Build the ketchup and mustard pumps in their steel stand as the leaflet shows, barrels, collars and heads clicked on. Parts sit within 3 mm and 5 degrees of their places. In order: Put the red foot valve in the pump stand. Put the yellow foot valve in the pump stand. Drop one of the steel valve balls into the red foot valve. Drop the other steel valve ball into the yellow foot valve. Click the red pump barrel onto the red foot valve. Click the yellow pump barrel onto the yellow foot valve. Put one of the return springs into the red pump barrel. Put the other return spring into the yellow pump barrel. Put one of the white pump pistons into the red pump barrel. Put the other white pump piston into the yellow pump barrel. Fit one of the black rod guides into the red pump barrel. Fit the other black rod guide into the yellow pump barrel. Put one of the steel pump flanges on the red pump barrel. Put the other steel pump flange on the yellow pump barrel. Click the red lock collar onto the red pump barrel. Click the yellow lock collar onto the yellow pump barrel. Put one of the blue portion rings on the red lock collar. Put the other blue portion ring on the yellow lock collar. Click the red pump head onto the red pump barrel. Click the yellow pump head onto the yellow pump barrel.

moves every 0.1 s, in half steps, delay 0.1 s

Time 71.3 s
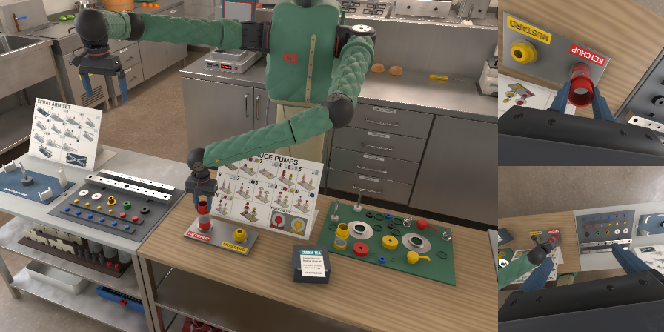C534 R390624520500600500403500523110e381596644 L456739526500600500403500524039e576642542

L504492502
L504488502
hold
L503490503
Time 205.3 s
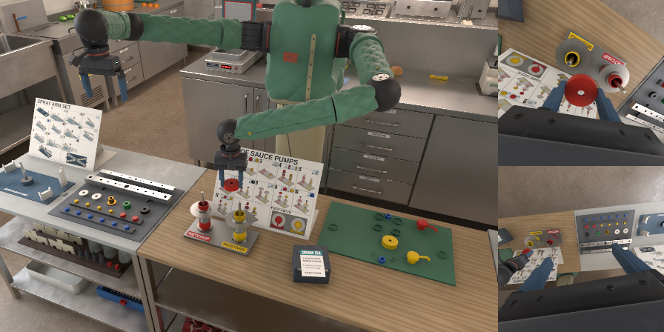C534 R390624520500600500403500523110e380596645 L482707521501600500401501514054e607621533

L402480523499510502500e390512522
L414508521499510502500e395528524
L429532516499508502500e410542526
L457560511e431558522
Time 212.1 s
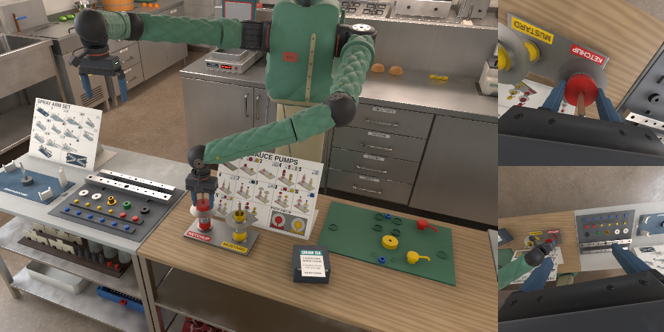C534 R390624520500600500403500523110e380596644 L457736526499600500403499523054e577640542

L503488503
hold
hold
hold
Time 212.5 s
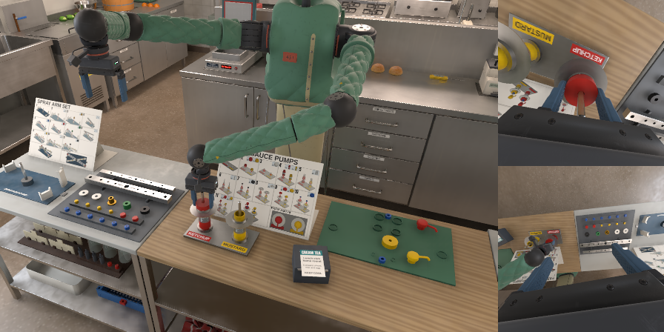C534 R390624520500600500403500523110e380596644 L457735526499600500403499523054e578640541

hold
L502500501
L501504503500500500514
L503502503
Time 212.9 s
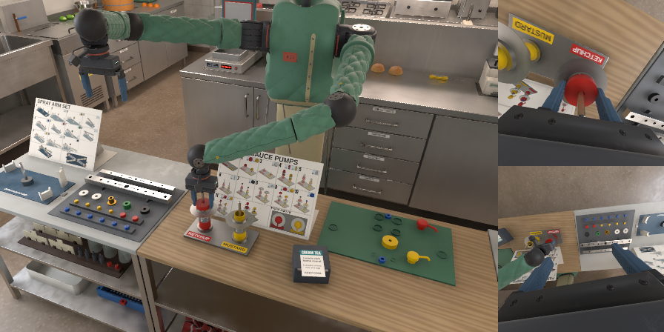C534 R390624520500600500403500523110e380596644 L457736526499600500403499523054e578640541

L503498503
hold
hold
hold
L502478501
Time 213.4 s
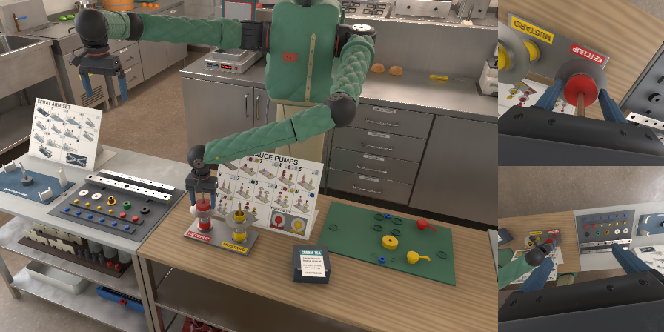C534 R390624520500600500403500523110e380596644 L457736526499600500403499523068e577640542

L504456502
L504426502e494468498
L506406502e495456496
L512390498e500450494
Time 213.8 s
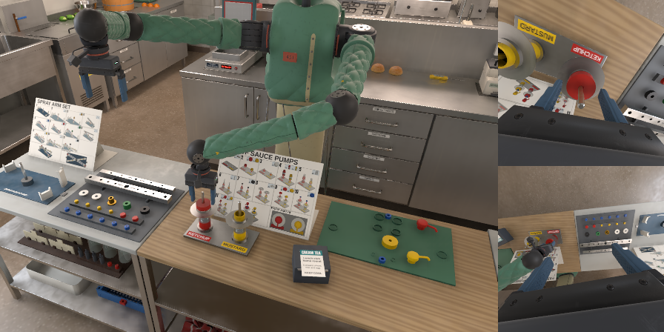C534 R390624520500600500403500523110e380596644 L457729526499600500403499523068e579636540

L525394497e516456492
L546416493500500500500e535466488
L566442486500500500504e551476486
L587474481e562492484
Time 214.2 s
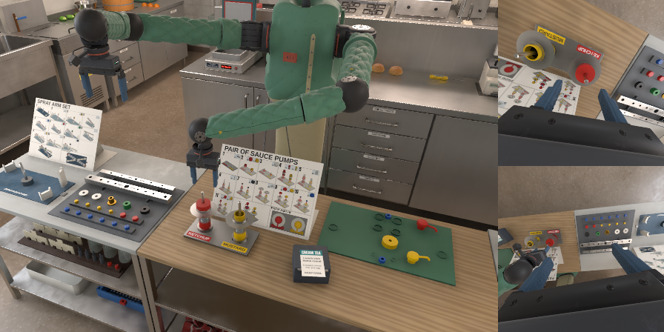C534 R390624520500600500403500523110e380596644 L461708525499600500403499523068e586623537

L600498478e575504485
L606518478e581514487
L607524476
L609530477
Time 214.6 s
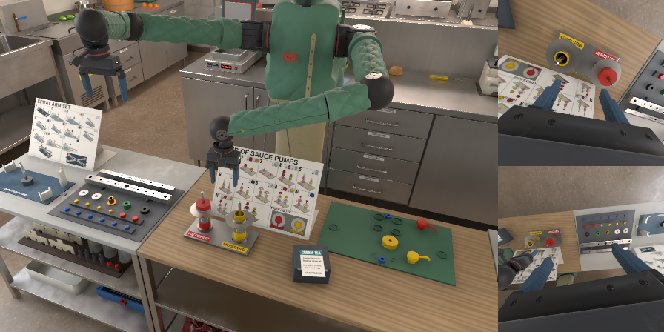C534 R390624520500600500403500523110e380596644 L481707520499600500403499523072e604620534

L609530477e581522496
L609528477e578518499
L608528479e575518502
L608530479e576516505
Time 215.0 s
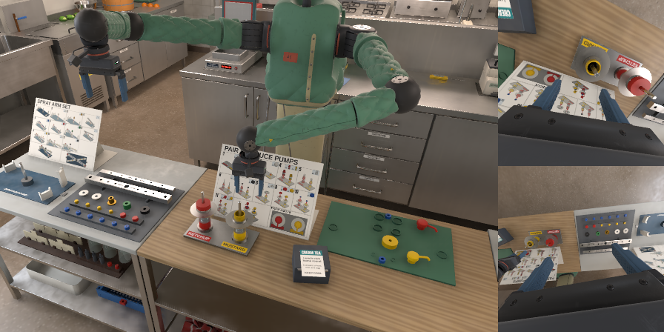C534 R390624520500600500403500523110e380596645 L503713516499600500403499523072e625623533

L609530477
L609530477
L608528479e575518513
L609532482e568516514
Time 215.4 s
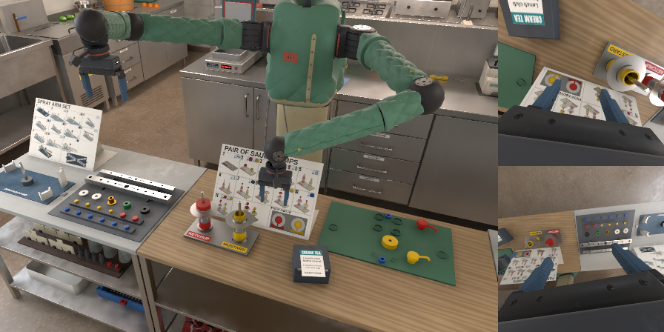C534 R390624520500600500403500523110e380596645 L525720511499600500403499523072e644625535

L608530483e570514518
L607528485
L611530487
L610530489
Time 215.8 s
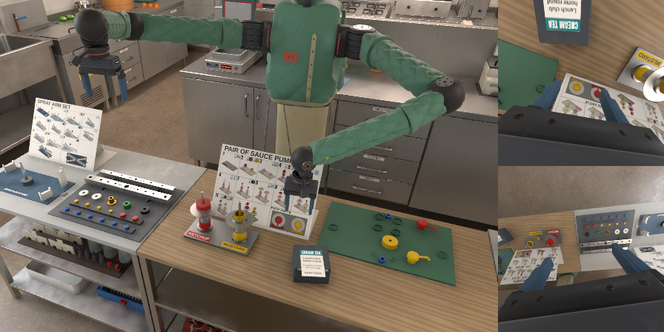C534 R390624520500600500403500523110e380596645 L547727507499600500403499523072e662626539

L610530490e563510526
L611532493
L610530495
L611530498
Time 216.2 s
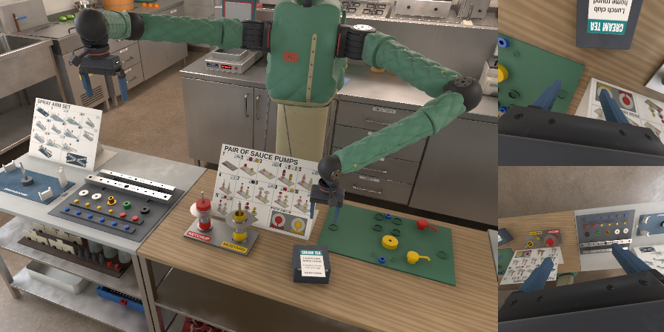C534 R390624520500600500403500523110e380596645 L570734505499600500403499523072e680628546

L611530498e561514536
L608530501e552504532
L609530503
L608528505
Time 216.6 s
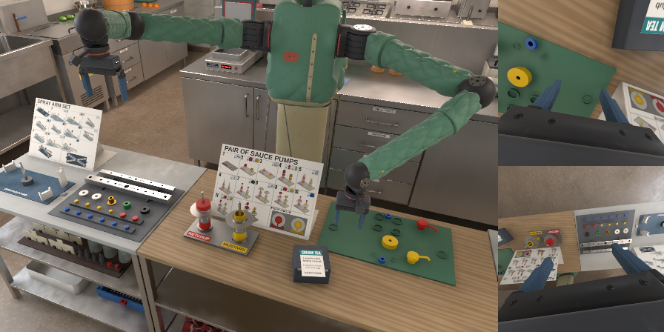C534 R390624520500600500403500523110e380596645 L593741504499600500403499523072e695629555

L612530506
L609530508e547508538
L608532509501500498500
L598532508
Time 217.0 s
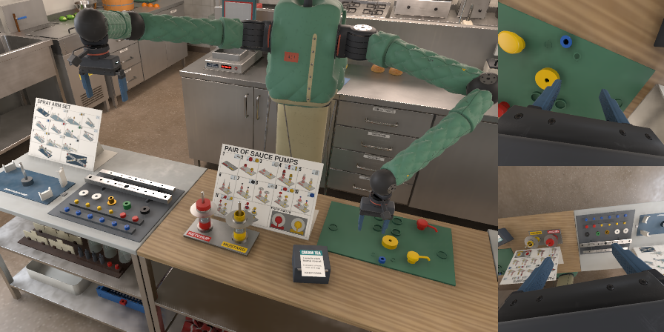C534 R390624520500600500403500523110e380596645 L615747505499600500403499523072e709631566

L587534509
L556526505
L529520503
L510510502
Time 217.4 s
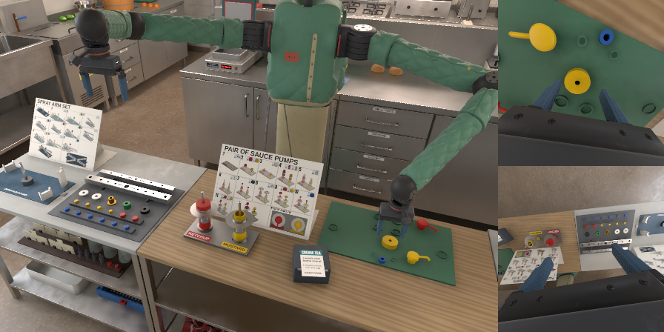C534 R390624520500600500403500523110e380596644 L632754507500600501403500523072e717632574

hold
hold
hold
L501496503
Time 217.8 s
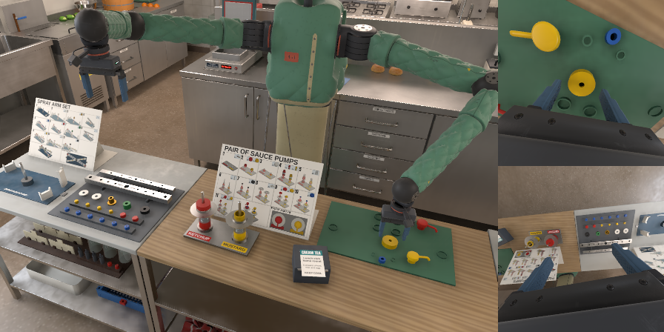C534 R390624520500600500403500523110e380596644 L634756507500600500403500523072e718633574

hold
hold
L498498504
hold
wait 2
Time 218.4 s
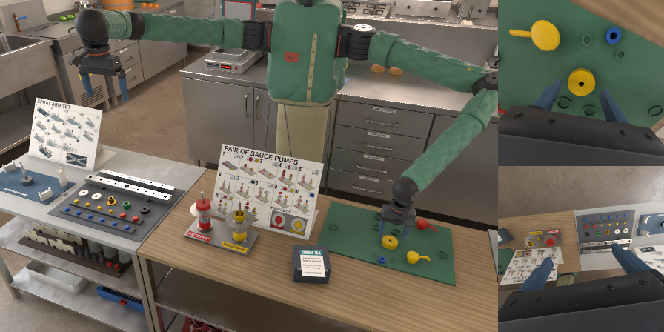C534 R390624520500600500403500523110e380596644 L634756507500600500403500523072e718633574

L500516500e480508481
L500534500e473518476
L498538499498502499500e476520479
L499532502e479520483
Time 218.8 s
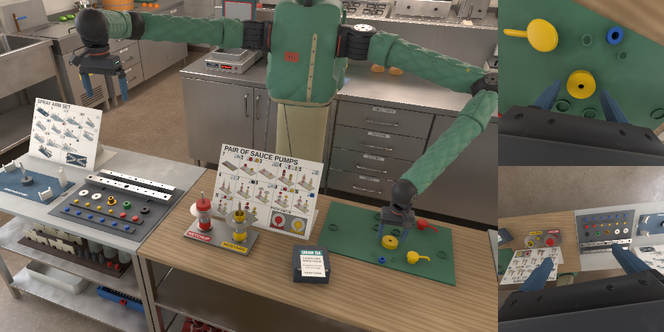C534 R390624520500600500403500523110e380596644 L633759507500600501403500523072e716634573

L499518502e481512484
L501504503
hold
L501496503500500500473
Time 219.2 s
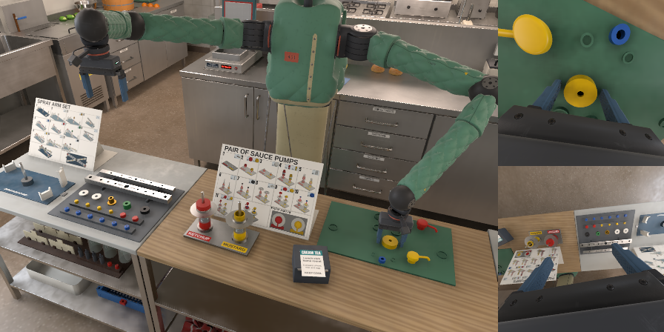C534 R390624520500600500403500523110e380596644 L633764506500600500403500524072e715636572

hold
hold
hold
hold
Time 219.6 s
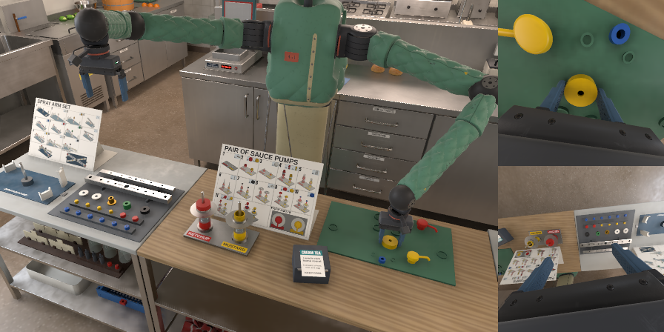C534 R390624520500600500403500523110e380596644 L633764507500600500403500524055e715636572

hold
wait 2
L499478502
L495456502
L477432504
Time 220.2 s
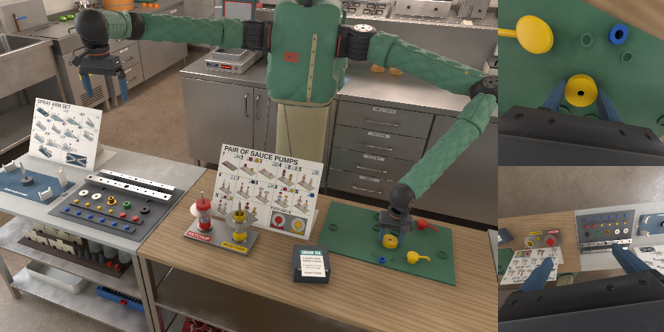C534 R390624520500600500403500523110e380596644 L633762506500600500403500524055e715635572

L455422505
L425424504e465480464
L405438505e449486451
L392452506e433492441
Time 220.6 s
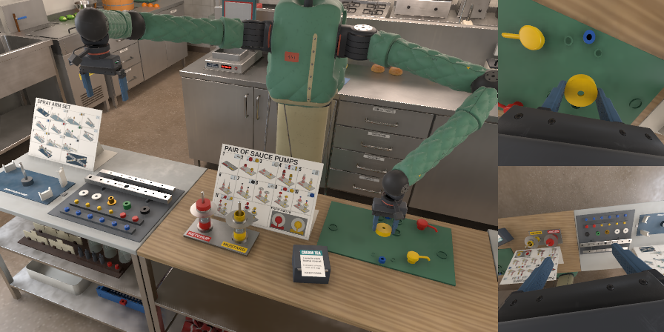C534 R390623520500600500403500523110e380596644 L622747507500600500403500524055e715631571

L391462508e429498441
L387464506e426502442
L387462506e420502442
L389466507e416498442
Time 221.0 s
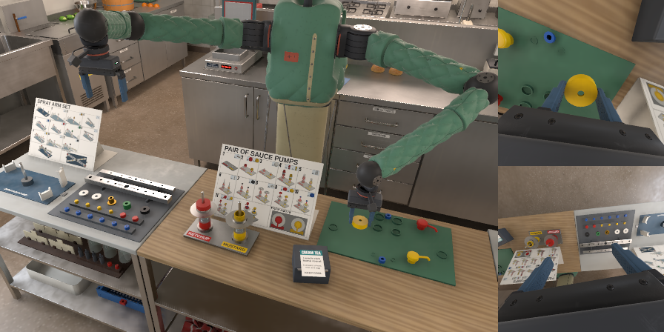C534 R390624520500600500403500523110e380596644 L599739508501600500403501524055e703629561

L389466507e414500446
L392466506e413504449
L389466507499500502500e408498450
L394468507
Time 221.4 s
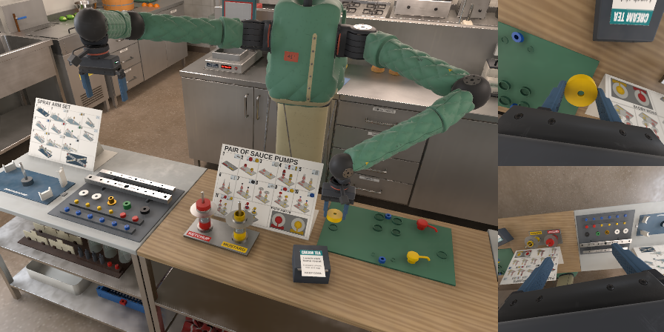C534 R390624520500600500403500523110e380596645 L575733509500600500403501524055e687628550

L392464506
L391464508e397500461
L391468508e397500462
L391466508e394500468
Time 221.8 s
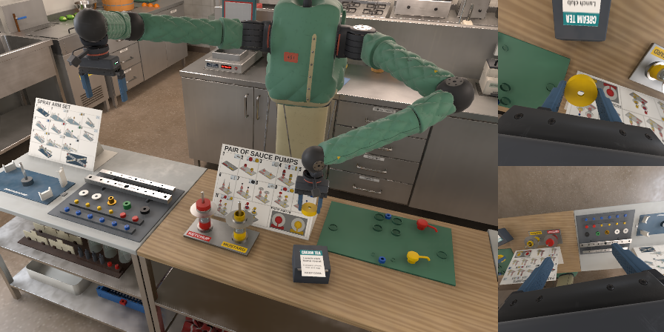C534 R390623520500600500403500523110e380596645 L552726509500600500403500524055e669626542

L391468508e394508470
L393460504e393498476
L393472508e388504478
L388462504
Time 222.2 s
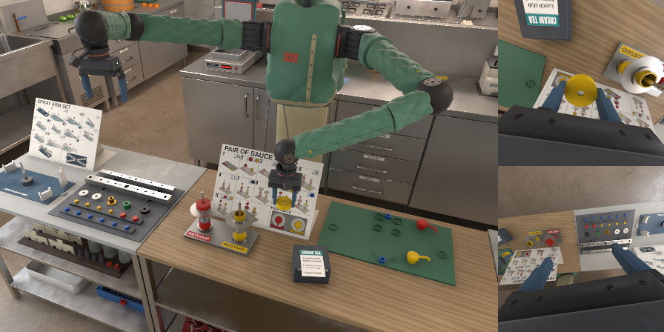C534 R390624520500600500403500523110e380597645 L528720511500600500403500524055e649625536

L390470510
L389466507e385506492
L393478508e385508496
L409500506e396520501
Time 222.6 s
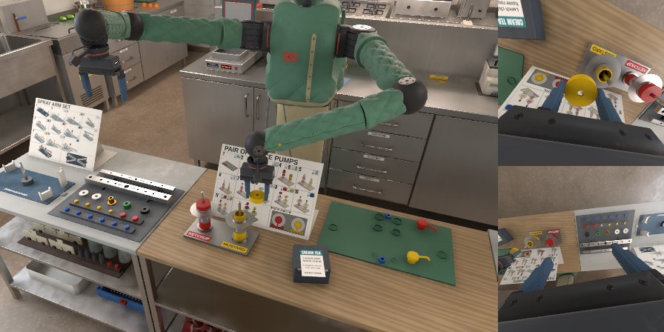C534 R390624520500600500403500523110e380596645 L504714511500600500403500524055e628623533

L429522506e410534504
L461528501
L488528502
L504516502
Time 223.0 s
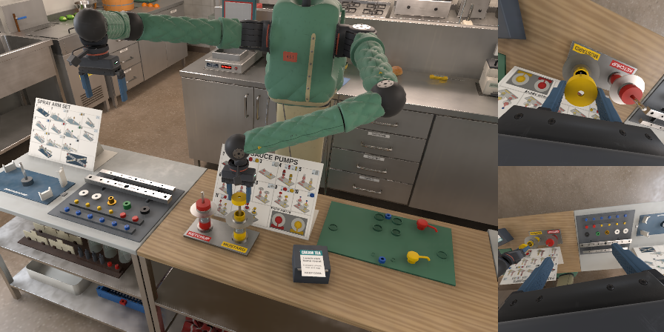C534 R390624520500600500403500523110e380596644 L491718512500600500403501524055e612626533

hold
hold
hold
hold
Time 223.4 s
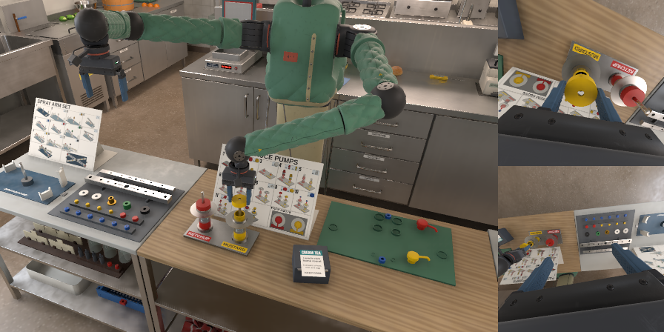C534 R390624520500600500403500523110e380596645 L492720512500600500403500524055e612628533

L502500501
L502504501
L504506502
L504506502
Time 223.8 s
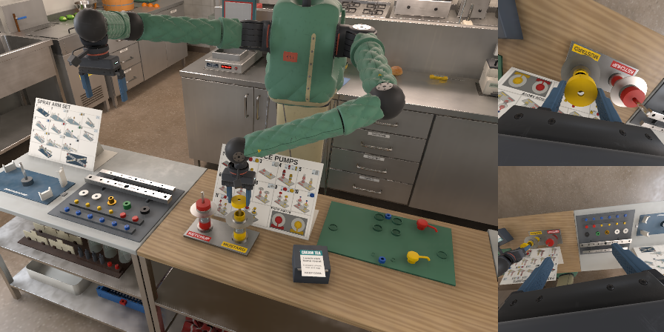C534 R390624520500600500403500523110e380596645 L491721512500600500403500524055e612628533

L504506502
L501506503
L502508501502500501500
L500508500504500500500
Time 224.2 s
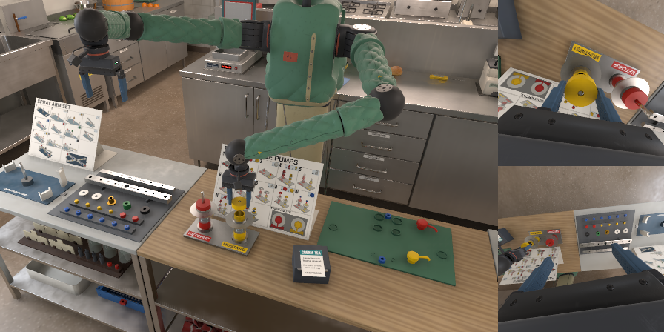C534 R390624520500600500403500523110e380596645 L491723512500600500403500524055e612629533

L503508499505500498500
L502506501505500498500
L502506501504500500500
L502508501504500500500
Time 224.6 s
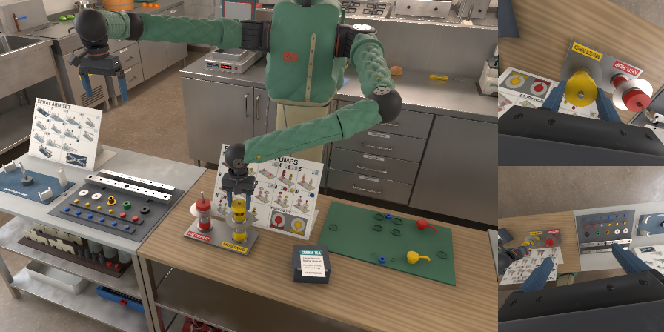C534 R390624520500600500403500523110e380596645 L491725512501600504403500524055e611632534

L502508501505500498500
L501508503507500499500
L501508503
L503508499504500500500
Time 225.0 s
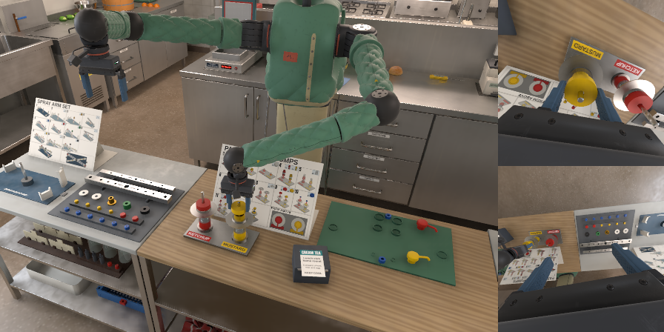C534 R390624520500600500403500523110e380596645 L491727511502600508403500524055e609634534

L503506499505500498500
L502506501507500499500e474514505
L502508501507500499500e472518506
L503508499
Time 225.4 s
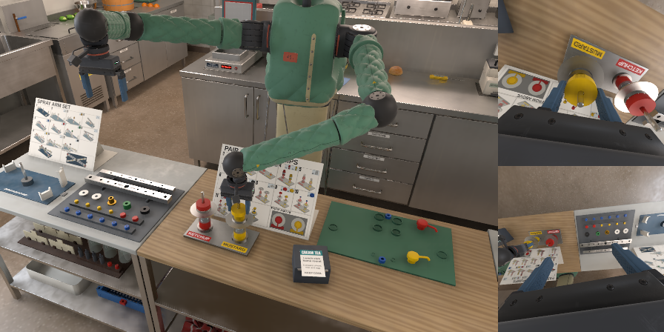C534 R390624520500600500403500523110e380596645 L491730511503599512403500524055e608636534

L504508502503500499500
L503508503
L504504506497500501500
L503500508495500502500
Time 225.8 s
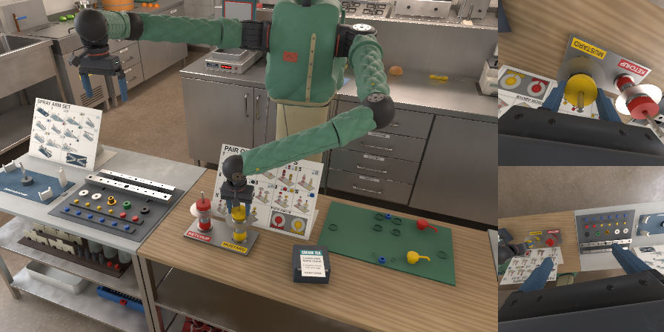C534 R390624520500600500403500523110e380596645 L491732511504599514403500524055e607638535

L503500508485500505500
L502502505475500507500
L504504502478500506500
L503504499
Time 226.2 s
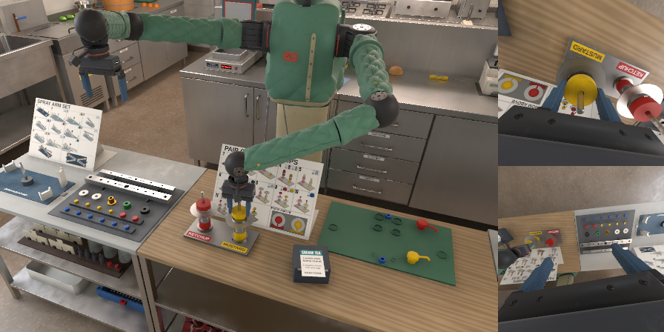C534 R390624520500600500403500523110e380596645 L491733512500600502403500524055e609636534

L502506501
L500506500
L502504501
hold
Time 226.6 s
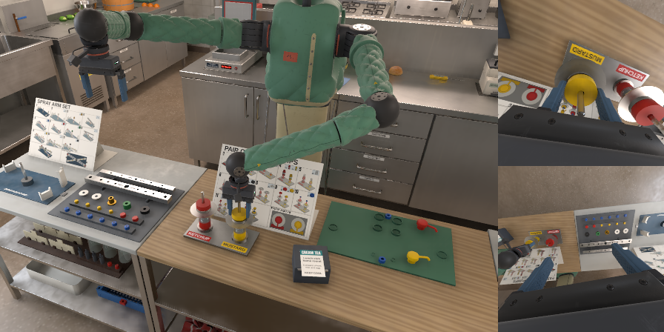C534 R390624520500600500403500523110e380596645 L491735512500600500403500524055e610637534

hold
hold
hold
L502504501e475512503
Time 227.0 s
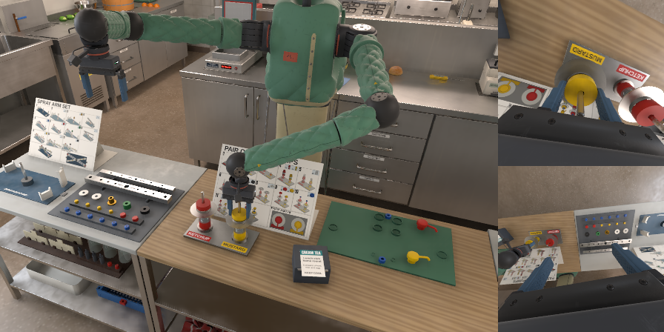C534 R390624520500600500403500523110e380596645 L491735512500600500403500524055e610637534

L502512501e477514504
L501514503
L503520503
L504522502
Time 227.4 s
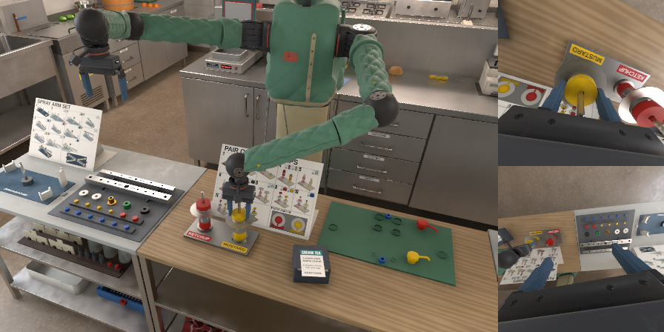C534 R390624520500600500403500523110e380596644 L491735512500600499403500524055e609636534

hold
hold
hold
L503508503
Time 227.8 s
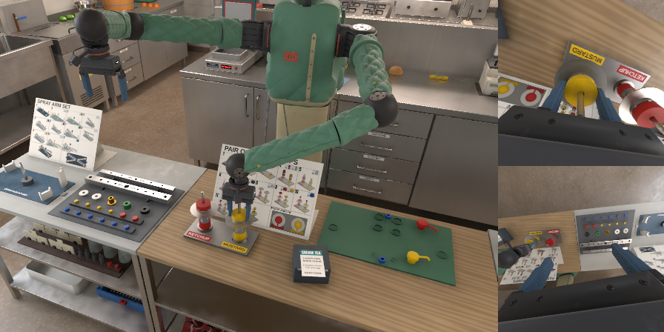C534 R390624520500600500403500523110e380596644 L491736512500600499403500524055e609637534

L503500503
L503494503
L503488503
hold
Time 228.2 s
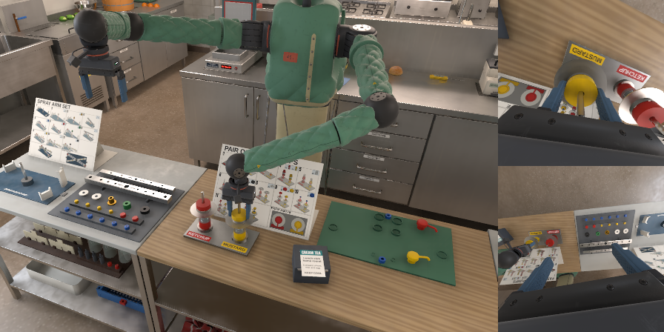C534 R390624520500600500403500523110e380596644 L491736512500600500403500524055e609637534

L503488503
hold
hold
hold
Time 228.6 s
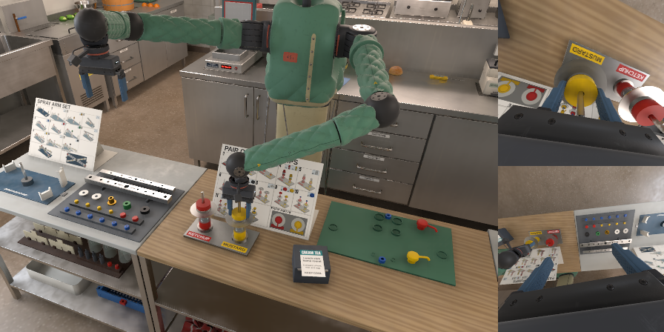C534 R390624520500600500403500523110e380596645 L491735512500600500403500524055e610636534

L502500501
L502504501500500500513
L501502503
hold
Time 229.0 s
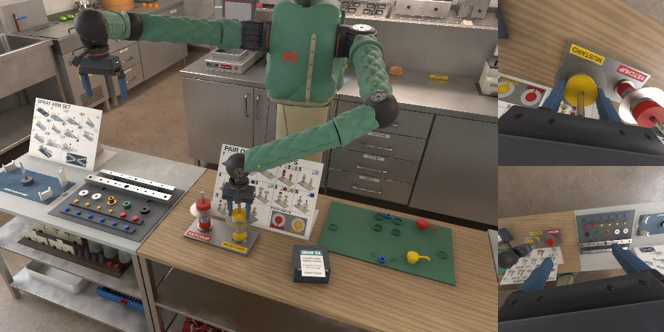C534 R390624520500600500403500523110e380596645 L491736512500600500403500524055e609637534

hold
L504498502
hold
hold
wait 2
